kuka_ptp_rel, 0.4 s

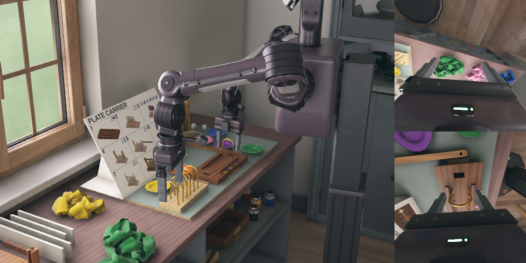R joints 95 65 -123 115 -60 -9 59, 383 -276 87, 2 5 -100, -98 20 0, 71. L joints 16 121 -28 112 -70 24 105, 332 506 285, 0 0 -100, 0 100 0, 110. Torso joints 779. Base. Camera -159 1765 973, 29 -88 -36, -95 -32 0

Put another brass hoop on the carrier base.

R: PTP_REL {A1 2.09, A2 1.14, A3 1.39, A4 1.84, A5 -3.05, A6 1.19, A7 1.12}
L: PTP_REL {A1 0.02, A2 -0.01, A3 -0.05, A4 -0.01, A5 0.02, A6 -0.01, A7 -0.02}
